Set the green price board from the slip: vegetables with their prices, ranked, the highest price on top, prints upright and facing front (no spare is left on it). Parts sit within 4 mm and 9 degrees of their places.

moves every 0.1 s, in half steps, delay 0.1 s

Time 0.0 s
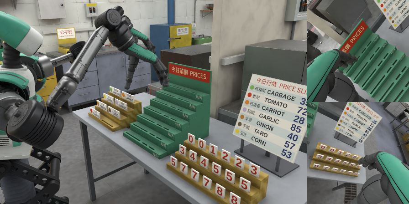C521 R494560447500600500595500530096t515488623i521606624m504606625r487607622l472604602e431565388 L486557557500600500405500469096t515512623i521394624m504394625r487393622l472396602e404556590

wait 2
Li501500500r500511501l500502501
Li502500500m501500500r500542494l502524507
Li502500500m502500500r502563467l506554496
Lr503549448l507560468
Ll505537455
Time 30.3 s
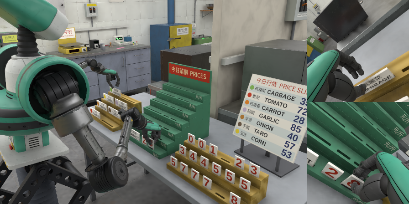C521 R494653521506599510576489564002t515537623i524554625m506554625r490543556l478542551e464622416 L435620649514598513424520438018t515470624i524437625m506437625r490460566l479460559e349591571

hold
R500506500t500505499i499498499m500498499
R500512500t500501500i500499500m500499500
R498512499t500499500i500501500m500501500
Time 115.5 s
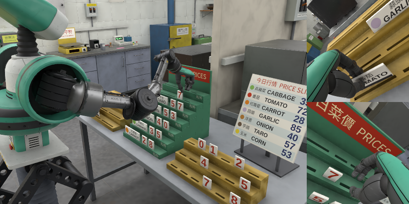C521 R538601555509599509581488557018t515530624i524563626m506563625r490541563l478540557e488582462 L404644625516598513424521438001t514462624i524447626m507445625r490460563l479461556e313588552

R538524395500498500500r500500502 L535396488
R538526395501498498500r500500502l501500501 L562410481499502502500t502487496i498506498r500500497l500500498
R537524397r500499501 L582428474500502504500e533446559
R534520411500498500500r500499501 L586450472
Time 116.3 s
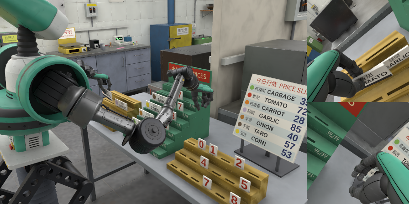C521 R552609518510599511579485559018t515530624i524563626m506563625r490540566l479539560e494596428 L429618617513598513423518439001t514462625i524447626m507445625r491460557l479459551e323577566

R538522399501498498500 L608460466
R538524395501498498500 L611460465501502503500
R538524395501498498500 L609458464
R537522397499498497500 L608458466
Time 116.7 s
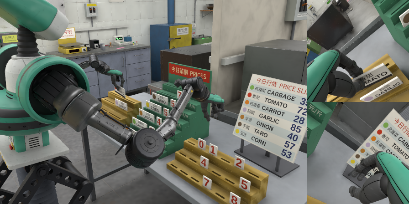C521 R559614497512599512579484560018t515530624i524563626m506563625r490540566l478539560e493596410 L451611611510599512422516439001t514462625i524447626m507445625r490458556l478459551e344591570

R537522397 L606460465500500500500
R537522397501498498500 L606460465501500503500
R538524395 L606462465
R538524395501500498500 L608462466501500503500
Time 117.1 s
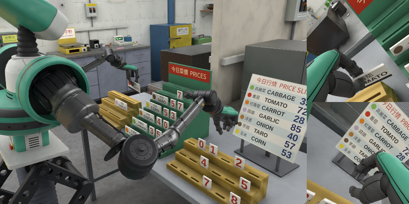C521 R567619476513598512577482561018t515530624i524563626m506563625r490540566l478539560e489593394 L473603604509599512422514439001t514462625i524447626m507445625r490458556l478459551e369593571

R536526398501500498500 L606462465
R533532404499498497500 L606462465t503487496r500499499
R523536428 L606464465499502502500
R514540457501500498500 L608468466
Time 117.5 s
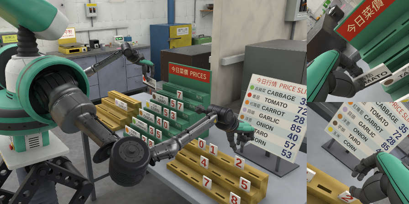C521 R575625456514598513576481562018t515530624i524563626m506563625r490540566l478539560e485589383 L495596597507599512422513439001t515462625i524446626m507445625r490457556l478459551e392587567

R506528482 L599494470e583448461
R503514495 L585528473502500501500e563462460
L556548484
L525556494
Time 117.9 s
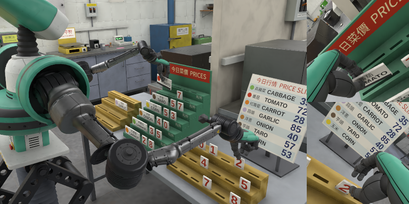C521 R577630452515598514577480561018t515530624i524563626m506563625r490540566l478539560e483589381 L514596590505599512421511440001t515462625i524446626m507445625r490457556l478459550e410576559

L504540500
L498520503
L499502502
hold
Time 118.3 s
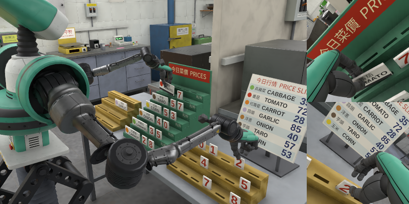C521 R576629452515598513577480561018t515530624i524563626m506563625r490540566l478539560e483589382 L516603590505599512421512440001t515462625i524446626m507445625r490457556l478459550e412578556

hold
hold
hold
hold
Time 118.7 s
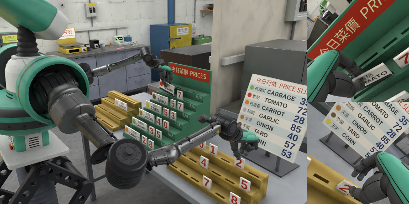C521 R576630452515598513577480561018t515530624i524563626m506563625r490540566l478539560e483589381 L516603590506599512421512440001t515462625i524446626m507445625r490457556l478459550e412578556

hold
hold
R498514499 L499502502498494499500
R498528499 L499506502496490500500
